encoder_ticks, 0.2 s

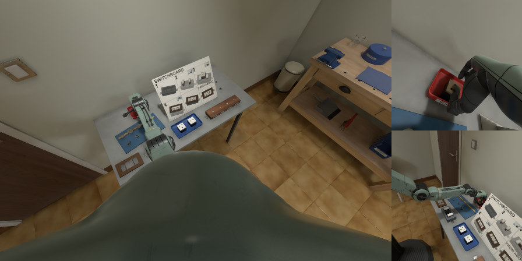R joints -28 37 46 2 -34 -3, 755 388 49, 18 10 -98, 85 48 21, 30, tips 22 22 130, 22 90 131, 8 52 83, -13 50 73. Torso joints 713. Base. Camera 96 -2 875, 49 -2 -87, -3 -100 0
1728,2473,2566,2070,1664,2018,30,22,22,130,22,90,131,8,52,83,-13,50,73,713,0,0,2048

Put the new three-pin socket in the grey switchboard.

1727,2414,2691,2040,1629,2068,30,22,22,129,21,91,131,8,52,89,-13,49,79,713,0,0,2048
